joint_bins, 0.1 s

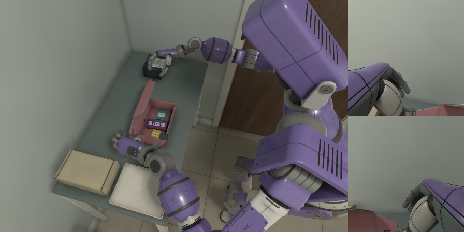R joints 68 40 -28 81 87 -39 7, 664 -175 930, 21 73 -65, 94 3 33, 42, tips 15 16 125, 21 74 126, 4 73 125, -13 73 121. L joints 51 50 -30 114 14 -39 93, 606 185 931, 53 -60 -60, -84 -45 -30, 31, tips 15 -24 124, 21 -70 126, 4 -70 125, -13 -70 121. Torso joints 389. Base. Camera 269 489 1670, 23 -51 -83, -91 -41 -1

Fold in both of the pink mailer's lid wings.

129 126 127 127 123 130 138 92 128 130 128 128 128 128 128 128 128 128 128 128 128 128 128 128 128 128 128 83 128 128 128 128 128 128 128 128 128 128 128 128 128 128 128 128
